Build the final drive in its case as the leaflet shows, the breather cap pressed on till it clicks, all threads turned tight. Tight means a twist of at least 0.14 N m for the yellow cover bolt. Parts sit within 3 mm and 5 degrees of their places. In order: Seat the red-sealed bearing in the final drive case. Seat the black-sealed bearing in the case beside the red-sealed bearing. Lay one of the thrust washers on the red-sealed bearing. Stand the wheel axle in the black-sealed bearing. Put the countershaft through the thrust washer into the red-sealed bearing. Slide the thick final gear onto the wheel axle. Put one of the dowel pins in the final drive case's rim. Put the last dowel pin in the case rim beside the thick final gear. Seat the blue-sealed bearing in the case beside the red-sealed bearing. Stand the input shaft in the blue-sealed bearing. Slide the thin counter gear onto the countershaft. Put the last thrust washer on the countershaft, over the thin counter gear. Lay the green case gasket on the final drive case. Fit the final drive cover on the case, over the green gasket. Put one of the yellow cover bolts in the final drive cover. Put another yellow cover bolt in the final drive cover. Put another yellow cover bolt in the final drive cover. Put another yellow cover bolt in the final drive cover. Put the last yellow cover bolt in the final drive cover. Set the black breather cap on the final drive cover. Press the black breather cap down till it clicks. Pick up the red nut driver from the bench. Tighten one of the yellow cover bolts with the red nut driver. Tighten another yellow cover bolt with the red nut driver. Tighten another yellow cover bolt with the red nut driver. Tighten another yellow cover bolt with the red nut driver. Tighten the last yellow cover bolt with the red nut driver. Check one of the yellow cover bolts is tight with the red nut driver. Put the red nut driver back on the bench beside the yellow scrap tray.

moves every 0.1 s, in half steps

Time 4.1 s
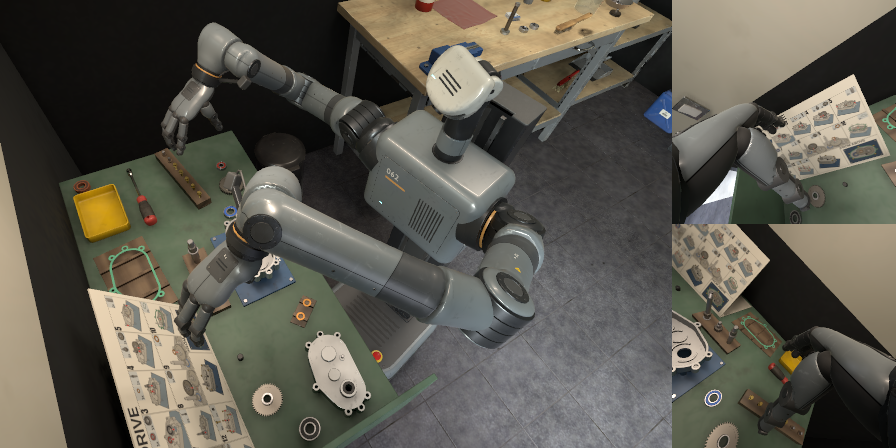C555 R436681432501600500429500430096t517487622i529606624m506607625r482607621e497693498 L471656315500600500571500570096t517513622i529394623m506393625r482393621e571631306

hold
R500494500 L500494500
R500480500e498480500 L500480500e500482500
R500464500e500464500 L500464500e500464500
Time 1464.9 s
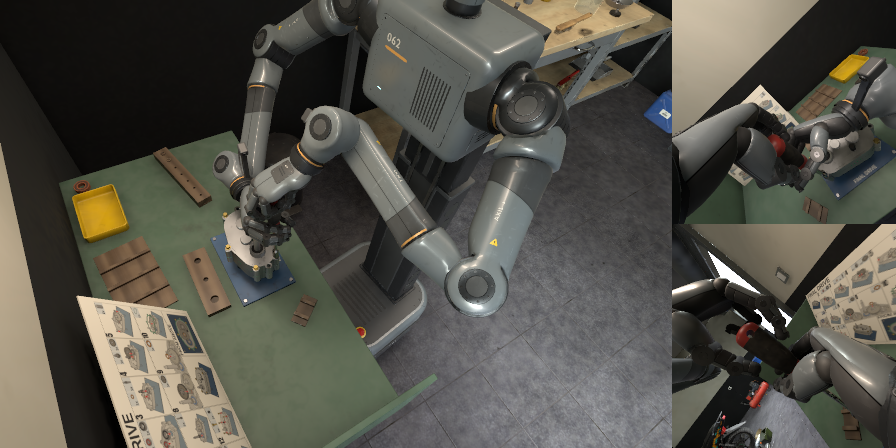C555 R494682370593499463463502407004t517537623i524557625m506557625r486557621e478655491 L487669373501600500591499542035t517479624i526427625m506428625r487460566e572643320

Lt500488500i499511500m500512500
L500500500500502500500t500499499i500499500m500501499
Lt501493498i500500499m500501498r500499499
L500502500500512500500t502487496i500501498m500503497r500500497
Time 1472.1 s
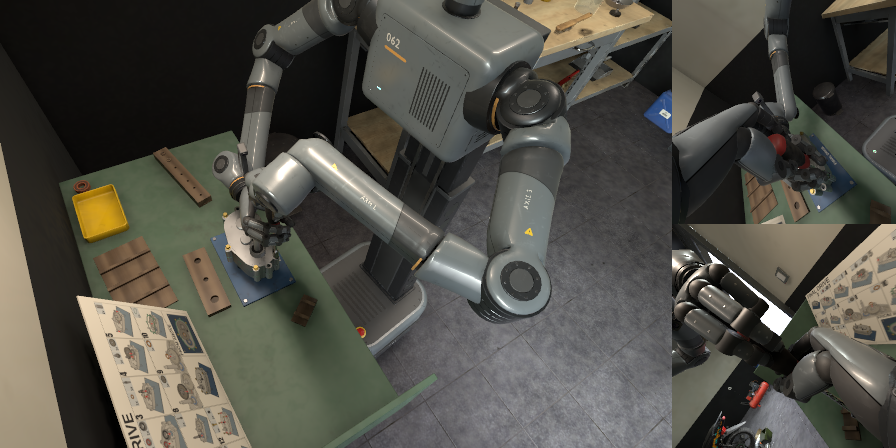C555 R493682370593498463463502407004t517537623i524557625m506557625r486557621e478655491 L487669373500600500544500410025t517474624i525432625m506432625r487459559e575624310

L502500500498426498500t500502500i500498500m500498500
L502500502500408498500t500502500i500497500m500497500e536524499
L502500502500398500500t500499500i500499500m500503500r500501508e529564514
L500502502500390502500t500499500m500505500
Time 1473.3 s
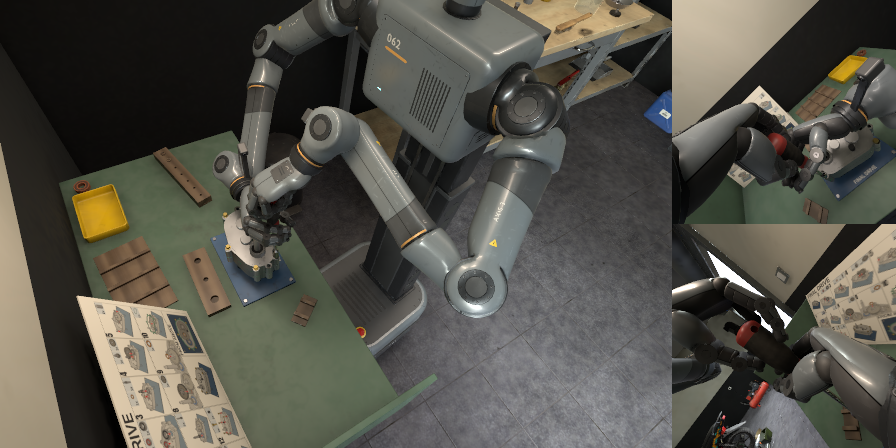C555 R494682370593499463463502407004t517537623i524557625m506557625r486557621e478655491 L487669373500600500592500539026t517473623i526429625m506432624r487459562e573643320

L500500500500576498500t501492498m500504499r500500497
L502500500500598498500t501491498
L502500498502610500500t501489498m500504499r500499497
L502500498502612500500t501488497m500505498
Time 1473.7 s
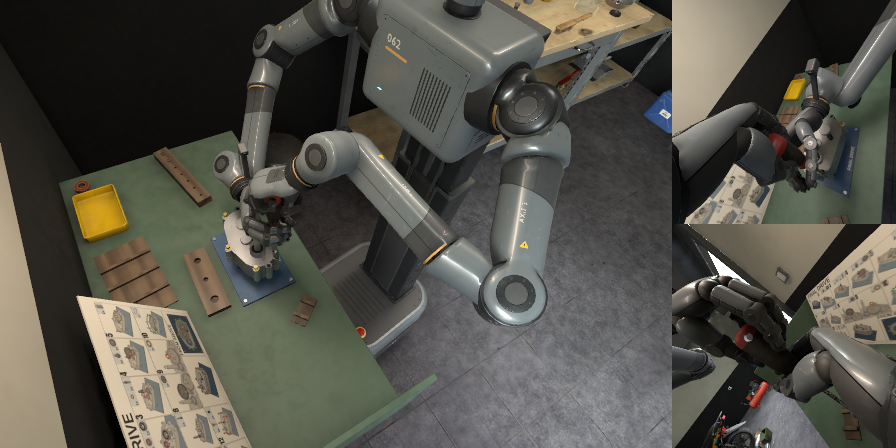C555 R494682370593499463463502407004t517537623i524557625m506557625r486557621e478655491 L488669373501600499596499472026t517474623i526430625m506433624r487459559e582634312

L500500498502608500500t501487497i499506499r500499498
L498500498502600500500r500499498
L498498500504592500500t501490498r500499499
L500498502504562500500t500496499i500502499m500502499
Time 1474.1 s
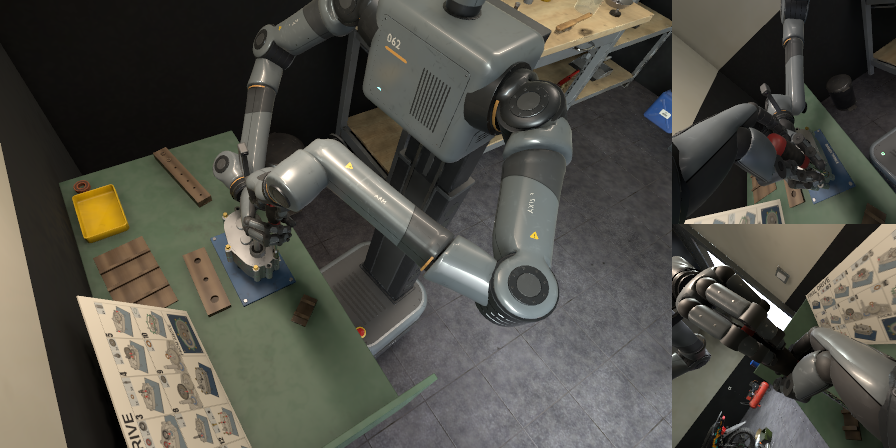C555 R494682370593499463463502407004t517537623i524557625m506557625r486557621e478655491 L488669373500600499550500414025t517473623i526430625m506433624r487458557e577625310

Lt500501500i500499500m500499500r500501501
L502498500500476498500t500501500
L502498500498438498500t500502500i500498500m500498500
L502500500498414500500t500502500i500498500m500498500
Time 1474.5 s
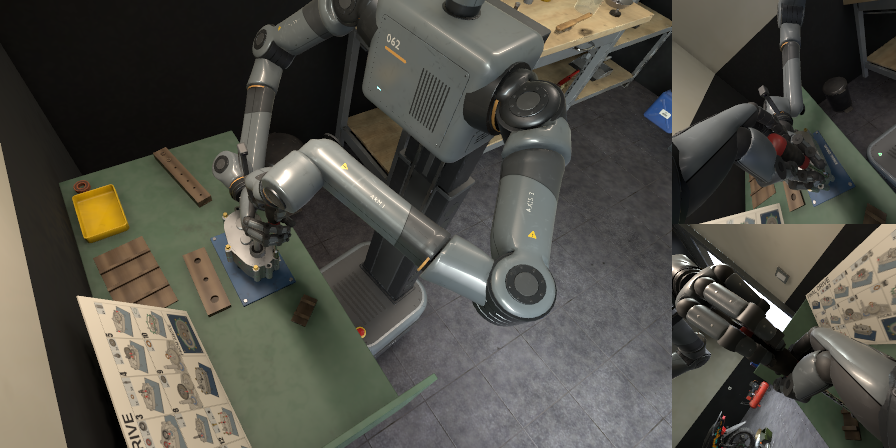C555 R493682370593499463463502407004t517537623i524557625m506557625r486557621e478655491 L487669373501600500560499420029t517475623i526428625m506431625r487459558e578625310

L502500502500402502500t500505500i500495500m500495500r500500501
L500500502500394502500t500505500m500495500r500501504e517550513
L498500502500388500500i500498500m500496500r500501505
L498500502500386502500i500501500r500501506
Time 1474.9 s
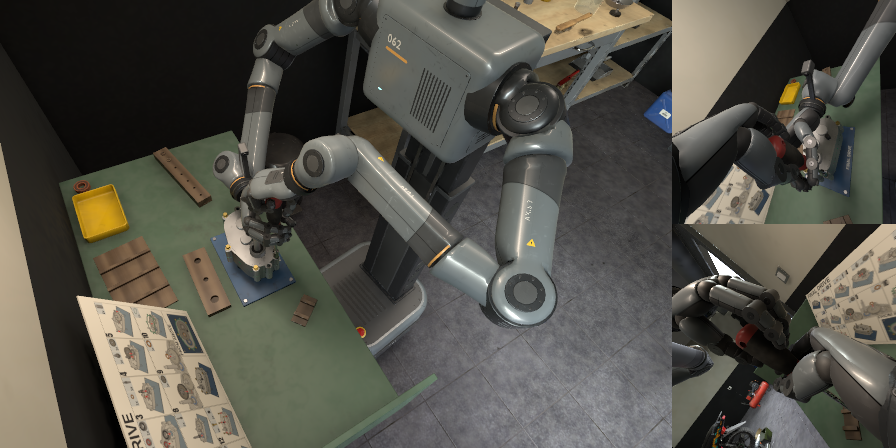C555 R494682370593499463463502407004t517537623i524557625m506557625r486557621e478655491 L488669373502600501599498486039t517480623i526424625m506426625r487460561e581634312

L498500502498392502500t500501500r500500505
L500500502498418502500t500501500i500501500
L500500502498460502500r500500502
L500500500498490500500
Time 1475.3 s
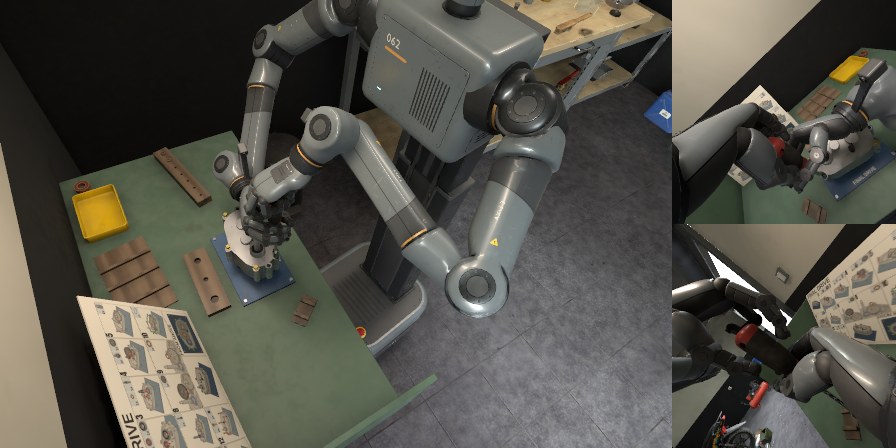C555 R493682370593498463463501407004t517537623i524557625m506557625r486557621e478655491 L487669373500600501590500543039t517481623i526425625m506425625r487460566e572642319

Lr500500501
hold
hold
hold
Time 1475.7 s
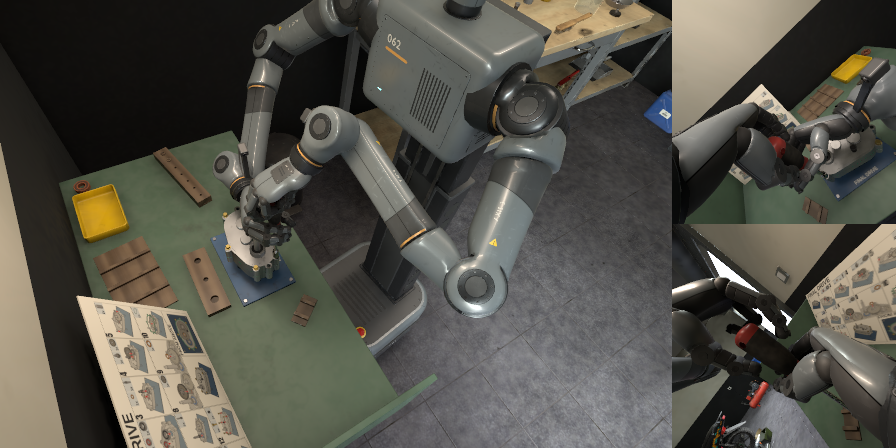C555 R494682370593499463463502407004t517537623i524557625m506557625r486557621e478655491 L487669373500600500590500543040t517481623i526425625m506425625r487460567e571642320

L500500502
hold
hold
L502500498500540500500i500499500m500499500
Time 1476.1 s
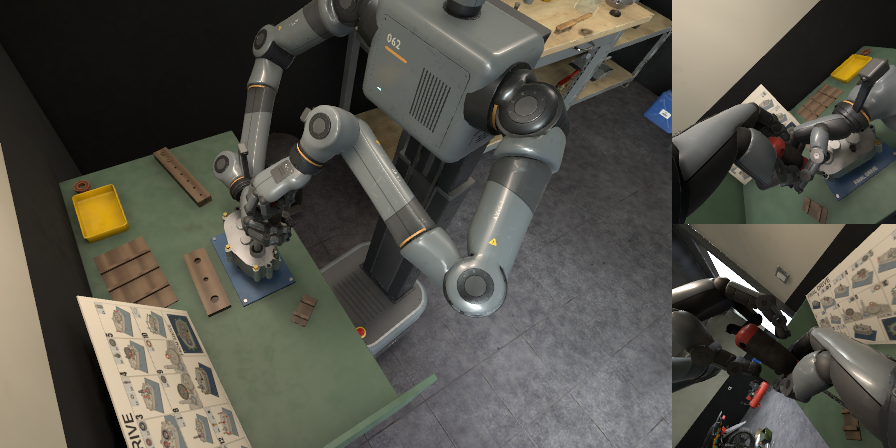C555 R494682370593499463463502407004t517537623i524557625m506557625r486557621e478655491 L487669373500600500592500539040t517481623i526425625m506425625r487460567e571642320

L502500498500582500500t500497500i500503500m500503500
L502500496500596500500t500492500i499509500m500509500e557446458
L502498496502590500500t500488500i499512500m500512500
L500498498502558502500t500489500i499512500m500512500
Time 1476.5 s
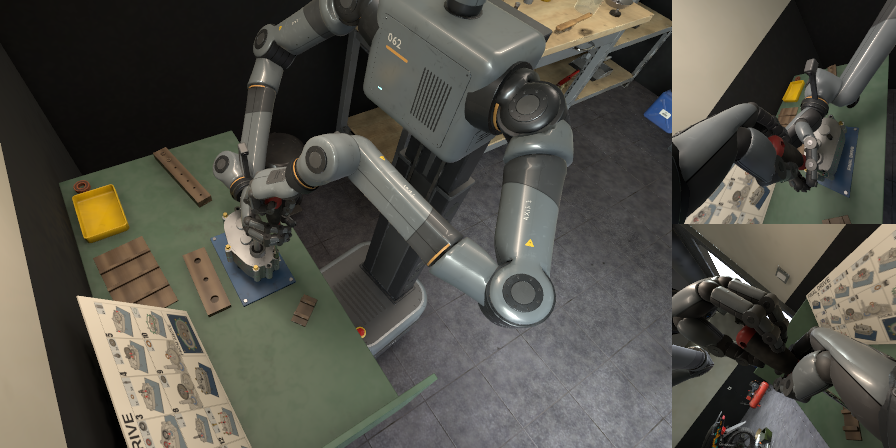C555 R494682370593499463463502407004t517537623i524557625m506557625r486557621e478655491 L488669372500600500597499475028t517476624i525432625m506432625r487460567e582632312

L498498500502528502500t500499499i500500499m500501499
L500500500500538498500t501493498i500501499m500501498r500500498
L500502500500564498500t501487496i500503498m500503497r500500497
L500498498502578500500t501486497i500505499m500505498
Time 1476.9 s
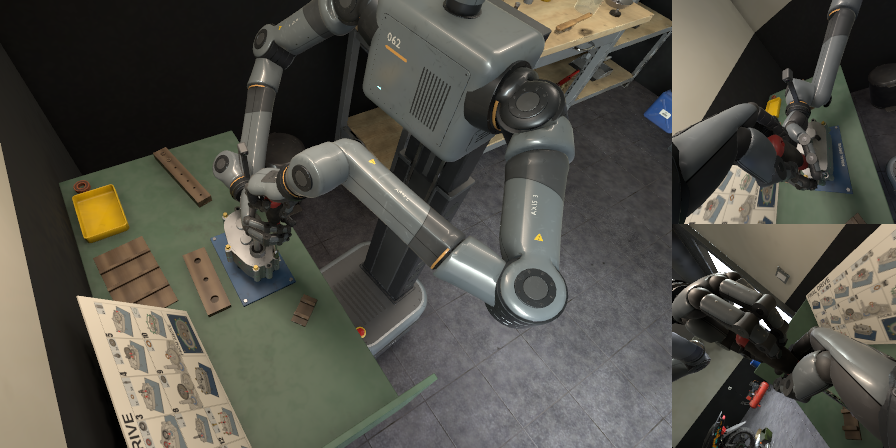C555 R494682370593499463463501407004t517537623i524557625m506557625r486557621e478655491 L488669373501600500581499442027t517475623i525432625m506432624r487460565e582627310

L500498496502580500500t501487497i499507498m500507498r500500497
L498498498500580500500r500500497
L498498502500576500500
L500498504502548500500r500500497
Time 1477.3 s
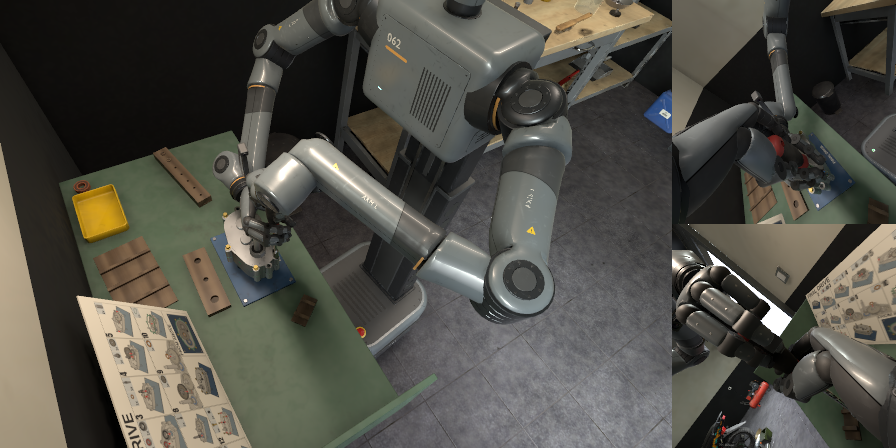C555 R493682370593499463463502407004t517537623i524557625m506557625r486557621e478655491 L488669373500600500538500407026t517475623i525432624m506432625r487460561e575622310

L500498502502512500500t500491498i500505499m500505498
L502498498500462500500t500497500i500502500m500502500r500500501
L502498498498420500500t500501500i500499500m500499500
L504498500500402500500t500501500i500499500e546520495
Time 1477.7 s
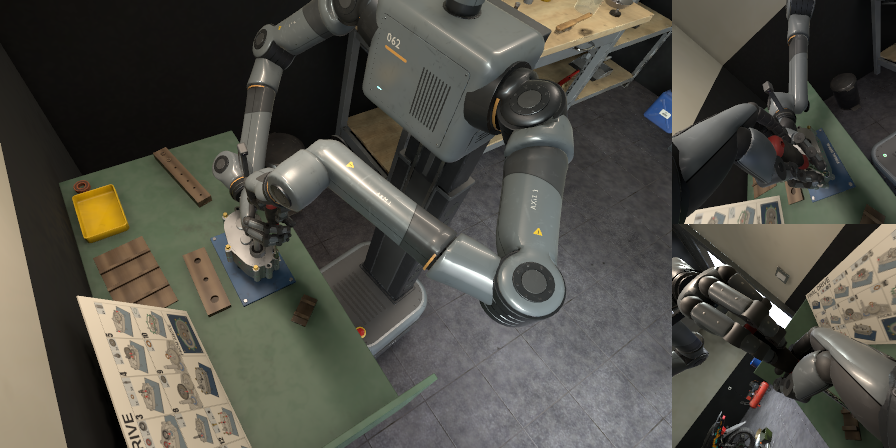C555 R494682370593499463463502407004t517537623i524557625m506557625r486557621e478655491 L488669372501600499568499427029t517477624i525431625m506431625r487460562e578622309

L504500504500400500500t500501500i500498500m500498500e535560511
L500500504500396500500t501502500i500497500m500498500
L496500502500386502500m500497500r500500503
L496500502498382502500t500499500i499507500m500506500r500500505
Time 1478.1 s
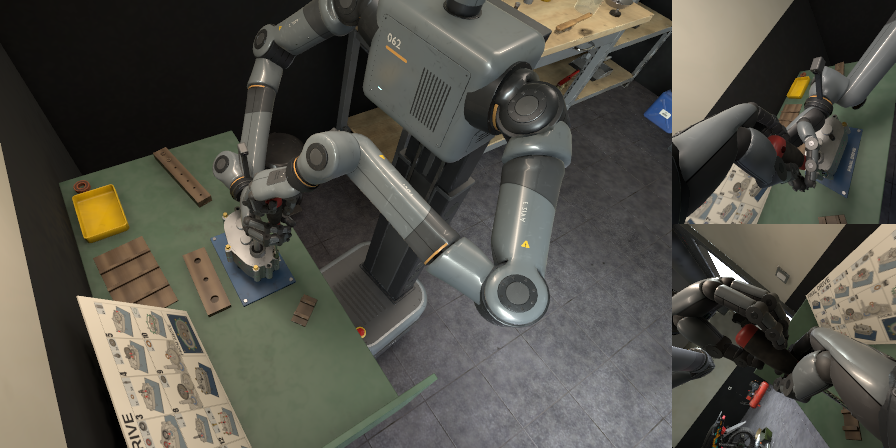C555 R494682370593499463463502407004t517537623i524557625m506557625r486557621e478655491 L488669372502600501600498499033t517478624i526429625m506429625r487460563e581635313

L498500502498386502500t500499500i499512500m500510500
L500498502498418502500t500496499i500501499m500502499r500500502
L500498500498464502500t500489498i500501498m500502498r500500498
L500498498498520502500t501483497i500501499m500502498r500500497
